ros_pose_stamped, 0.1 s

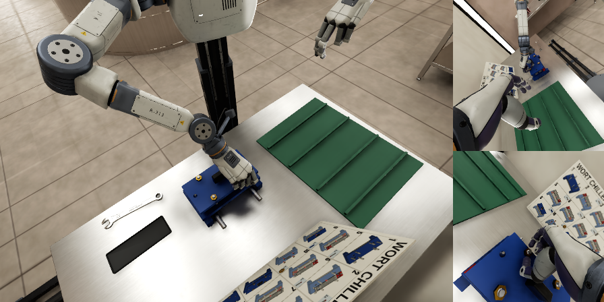R 554 -90 84, 0 0 -100, 81 59 0, 13, tips 17 27 107, 17 67 108, 6 44 74, -10 40 66, -21 39 59. L 388 243 347, 0 0 -100, -37 93 0, 70, tips 15 -5 125, 24 -89 125, 6 -89 125, -10 -40 66, -22 -40 59. Base. Camera 898 -171 745, -57 9 -82, 29 95 -10
right_pose: {position: {x: 0.5535, y: -0.0898, z: 0.0841}, orientation: {x: 0.454, y: 0.891, z: -0.002, w: 0.001}}
right_gripper: {position: 0.0130}
right_thumb: {thumb_x: 0.0172, thumb_y: 0.0274, thumb_z: 0.1066}
right_index: {index_x: 0.0175, index_y: 0.0672, index_z: 0.1081}
right_middle: {middle_x: 0.0061, middle_y: 0.0437, middle_z: 0.0739}
right_ring: {ring_x: -0.0098, ring_y: 0.0398, ring_z: 0.0662}
right_little: {little_x: -0.0212, little_y: 0.0394, little_z: 0.0594}
left_pose: {position: {x: 0.3880, y: 0.2434, z: 0.3469}, orientation: {x: -0.188, y: 0.982, z: -0.001, w: 0.001}}
left_gripper: {position: 0.0698}
left_thumb: {thumb_x: 0.0147, thumb_y: -0.0045, thumb_z: 0.1247}
left_index: {index_x: 0.0236, index_y: -0.0895, index_z: 0.1254}
left_middle: {middle_x: 0.0063, middle_y: -0.0892, middle_z: 0.1254}
left_ring: {ring_x: -0.0097, ring_y: -0.0404, ring_z: 0.0658}
left_little: {little_x: -0.0218, little_y: -0.0395, little_z: 0.0592}
base: {forward: 0.0000, left: 0.0000, turn_left: 0.000}

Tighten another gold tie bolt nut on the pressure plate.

right_pose: {position: {x: 0.5537, y: -0.0898, z: 0.0832}, orientation: {x: 0.459, y: 0.888, z: 0.000, w: -0.001}}
right_gripper: {position: 0.0079}
right_thumb: {thumb_x: 0.0172, thumb_y: 0.0314, thumb_z: 0.1066}
right_index: {index_x: 0.0175, index_y: 0.0627, index_z: 0.1081}
right_middle: {middle_x: 0.0061, middle_y: 0.0439, middle_z: 0.0737}
right_ring: {ring_x: -0.0099, ring_y: 0.0399, ring_z: 0.0655}
right_little: {little_x: -0.0209, little_y: 0.0401, little_z: 0.0590}
left_pose: {position: {x: 0.3879, y: 0.2429, z: 0.3473}, orientation: {x: -0.188, y: 0.982, z: 0.000, w: 0.001}}
left_gripper: {position: 0.0703}
left_thumb: {thumb_x: 0.0146, thumb_y: -0.0046, thumb_z: 0.1248}
left_index: {index_x: 0.0236, index_y: -0.0900, index_z: 0.1254}
left_middle: {middle_x: 0.0062, middle_y: -0.0898, middle_z: 0.1254}
left_little: {little_x: -0.0216, little_y: -0.0395, little_z: 0.0593}
base: {forward: 0.0001, left: -0.0001, turn_left: 0.000}
